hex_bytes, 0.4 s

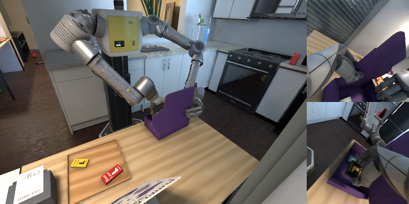R 52 485 647, -1 100 0, 83 1 56, 49, tips 13 17 134, 25 83 135, 7 83 135, -11 83 131. L 216 465 644, -84 18 -52, -53 0 85, 3, tips 15 -28 134, 24 -48 133, 6 -48 133, -11 -52 132. Base. Camera 1397, 3 53 85, 100 -5 0

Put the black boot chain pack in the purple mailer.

7F78AAB07800800800AAF800800800800800800800800800800800800800800802800800800FFF800800800800800800800800800800800800800800800
